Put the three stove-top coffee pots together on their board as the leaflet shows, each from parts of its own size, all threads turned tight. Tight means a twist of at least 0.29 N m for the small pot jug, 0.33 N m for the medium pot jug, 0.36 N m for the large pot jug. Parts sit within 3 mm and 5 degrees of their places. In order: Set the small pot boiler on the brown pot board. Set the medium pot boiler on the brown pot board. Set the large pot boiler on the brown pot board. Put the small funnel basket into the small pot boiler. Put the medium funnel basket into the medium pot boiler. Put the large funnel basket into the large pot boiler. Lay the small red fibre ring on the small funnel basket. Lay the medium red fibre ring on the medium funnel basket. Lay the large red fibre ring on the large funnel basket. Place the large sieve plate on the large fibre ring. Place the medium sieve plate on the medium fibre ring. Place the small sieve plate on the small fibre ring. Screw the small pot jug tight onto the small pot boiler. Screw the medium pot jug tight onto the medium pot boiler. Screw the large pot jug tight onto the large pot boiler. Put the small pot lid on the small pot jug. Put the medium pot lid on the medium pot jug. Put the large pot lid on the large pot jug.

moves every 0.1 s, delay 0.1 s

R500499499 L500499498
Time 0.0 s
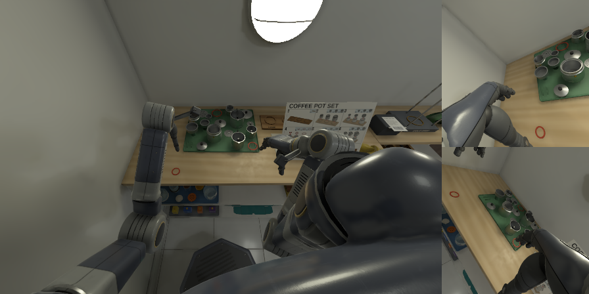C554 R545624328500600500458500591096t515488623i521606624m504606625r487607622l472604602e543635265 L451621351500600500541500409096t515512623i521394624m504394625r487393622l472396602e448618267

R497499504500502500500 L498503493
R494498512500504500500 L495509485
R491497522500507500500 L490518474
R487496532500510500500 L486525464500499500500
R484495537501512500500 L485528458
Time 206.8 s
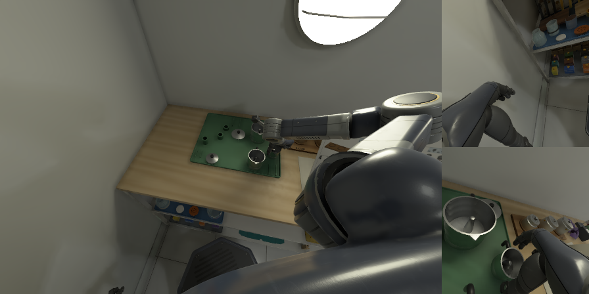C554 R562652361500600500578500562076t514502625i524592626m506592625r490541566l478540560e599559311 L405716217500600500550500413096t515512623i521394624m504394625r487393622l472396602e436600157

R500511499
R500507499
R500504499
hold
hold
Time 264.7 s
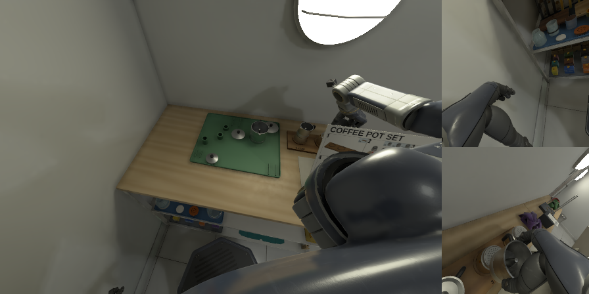C554 R627626370500600500598500518062t515508624i524585625m507585625r490543556l478542551e610550290 L404715217500600500550500413096t515512623i521394624m504394625r487393622l472396602e436600157

R508511512
R506510510
R504510507
R502510504
R501509501
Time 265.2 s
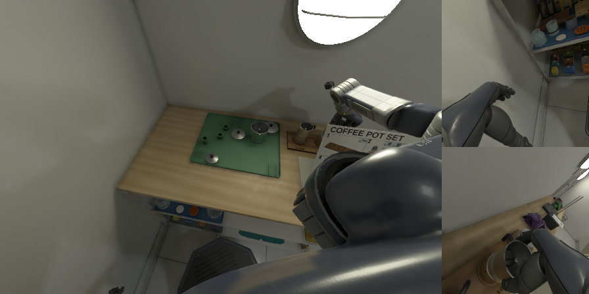C554 R631633376500600500598500518062t515508624i524585625m507585625r490543556l478542551e609556295 L404715217500600500550500413096t515512623i521394624m504394625r487393622l472396602e436600157

R500507500
R499505500e499500501
R499503499
R499501499
Rt506545489
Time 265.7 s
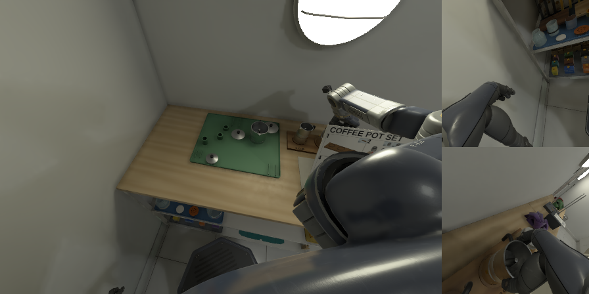C554 R631637376500600500598500518062t515508624i524585625m507585625r490543556l478542551e608558297 L404716217500600500550500413096t515512623i521394624m504394625r487393622l472396602e436600157

hold
hold
hold
R499501499
R499502499500502501500
R499502499500511501500
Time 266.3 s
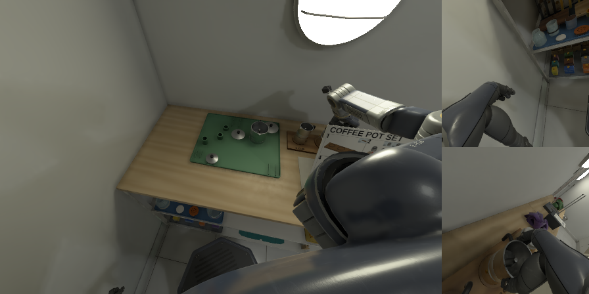C554 R631637376501600500598499518062t516508625i524585625m507584625r490543556l478542551e608559297 L404716217500600500550500413096t515512623i521394624m504394625r487393622l472396602e436600157

R500502499500520501500
R499502500500524501500
R499502499500526501500e485506524
R499502499500526501500
R499502499500525500500
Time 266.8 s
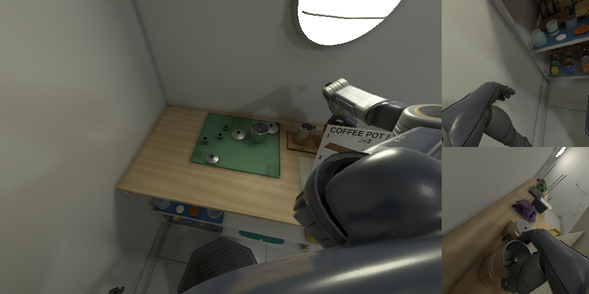C554 R631637376500600500599500484062t516508625i524585625m507584625r490543556l478542551e603561306 L405716217500600500550500413096t515512623i521394624m504394625r487393622l472396602e436600157

R500502499500525500500
R500502499500523501500
R500498499501515501500
R500495499501504500500
R500495499500489500500
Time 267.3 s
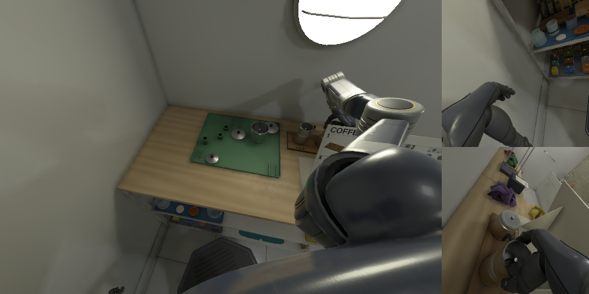C554 R631637376500600500584500446062t516508625i524585625m507584625r490543556l478542551e594566316 L405716217500600500550500413096t515512623i521394624m504394625r487393622l472396602e436600157

R500496499500476500500e520487479
R499497498501471500500t503545489m499476494e524486472
R499497498501471501500
R499498498500471501500
R500496499501470500500e517489472
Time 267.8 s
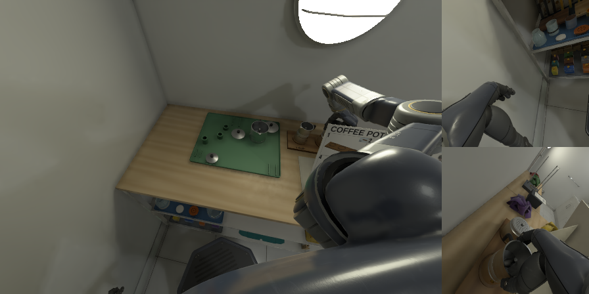C554 R631635376500600500599500484062t517508625i524585625m506584625r490543556l478542551e603560305 L404715217500600500550500413096t515512623i521394624m504394625r487393622l472396602e436599156

R499498499501470500500e515490472
R499498499501471500500
R499499498500471500500t502545488
R499499498500473500500e509497476
R499502499501483501500
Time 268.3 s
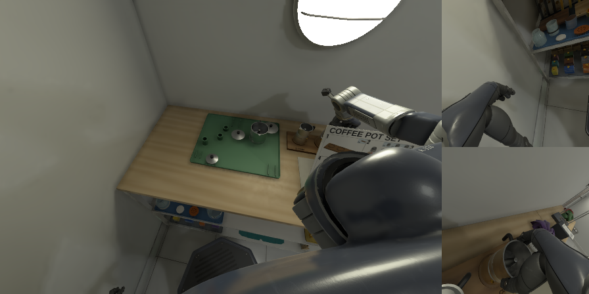C554 R631637376500600500594500534062t517508625i523585625m506584625r490543556l478542551e611559291 L404717217500600500550500413096t515512623i521394624m504394625r487393622l472396602e436601157

R499505499501497501500
R499503500500512500500
R499502499499524500500
R499502499500529501500e490503524
R499502499500530501500
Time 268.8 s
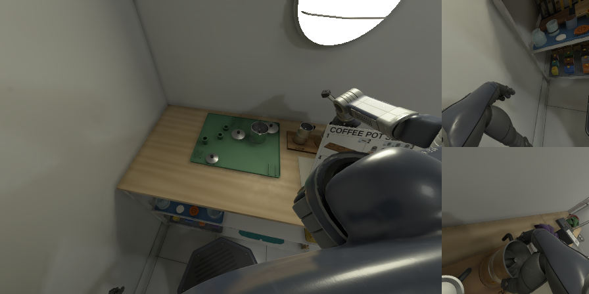C554 R631637376500600500593499537062t516508624i524585625m506584625r490543556l478542551e611559292 L405716217500600500550500413096t515512623i521394624m504394625r487393622l472396602e436600157

R499502499499530501500
R499502499499530501500
R499502500500530500500e482507528
R500502500500530500500
R500502499500530501500
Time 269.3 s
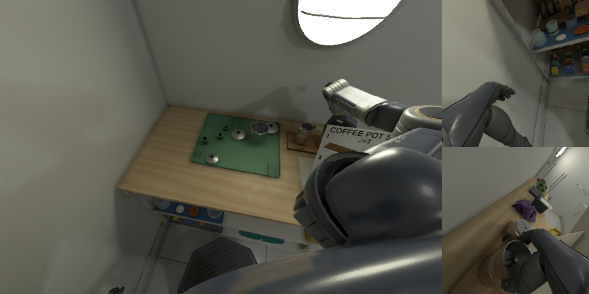C554 R631637376500600501599500484062t515507624i524585625m506584625r490543556l478542551e603562306 L405716217500600500550500413096t515512623i521394624m504394625r487393622l472396602e436600157

R499502499500528501500
R499498499500518500500
R499495499500505500500
R500495499500490501500
R500496498500478501500e518487481
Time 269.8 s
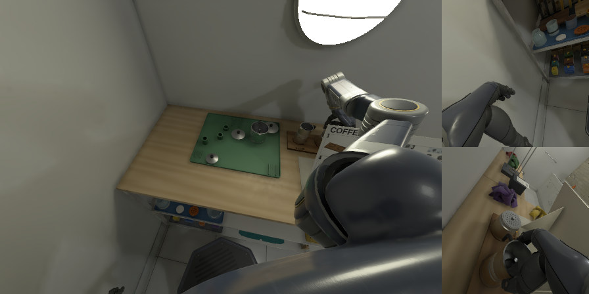C554 R631637376500600500586500450062t515507624i524585625m506584625r490543556l478542551e595565314 L404716217500600500550500413096t515512623i521394624m504394625r487393622l472396602e436600157

R499497498500472500500e521488474
R499497498501471500500
R499498498501472500500e519492473
R499497499500472500500
R499498498500471500500e514493474
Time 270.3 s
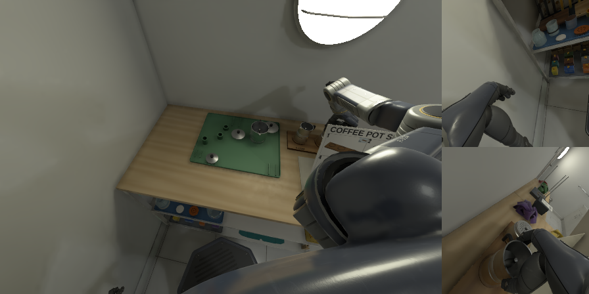C554 R631636376500600500600500492062t515507624i524585625m506584625r490543556l478542551e605560302 L404715217500600500550500413096t515512623i521394624m504394625r487393622l472396602e436600157

R499498498501471500500
R499498498501472501500e511495475
R500499499500474501500
R500502499500484500500
R499505499
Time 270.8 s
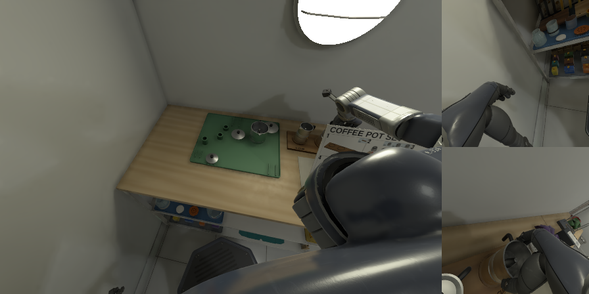C554 R631636376500600500587500549062t516507624i524585625m506584625r490543556l478542551e611558289 L404716217500600500550500413096t515512623i521394624m504394625r487393622l472396602e436600157

R498503499500499500500
hold
R499502499
hold
R499502499500502501500
R499502499500513501500t502545489
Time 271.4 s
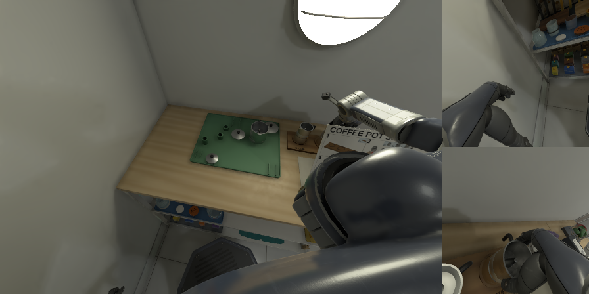C554 R631637376501600500585499553062t516507624i523585625m506584625r490543556l478542551e612558288 L404716217500600500550500413096t515512623i521394624m504394625r487393622l472396602e436600157

R499502499500524501500e492500521
R499502500499529501500
R500502500499530501500
R499502499500530501500
R499502499500530501500
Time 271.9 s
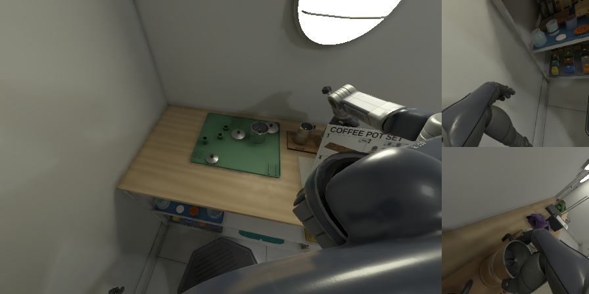C554 R631637376500600501599500516062t514507624i524585625m506584625r490543556l478542551e608559297 L405716217500600500550500413096t515512623i521394624m504394625r487393622l472396602e436600157

R500502499499530501500e482508528
R500502499499530501500
R499502499500530501500
R499502499500528500500
R499498499499518500500
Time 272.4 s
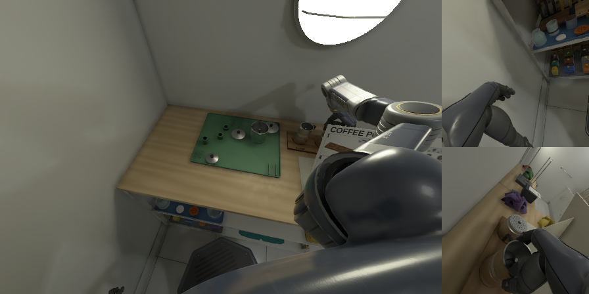C554 R631637376500600501593500462062t514507624i524585625m506584625r490543556l478542551e599564311 L405716217500600500550500413096t515512623i521394624m504394625r487393622l472396602e436600157

R499495499500505501500
R500495499500490501500
R500496498500477500500e519486479
R499497497501472500500t505545489m500476493
R499496498501472500500
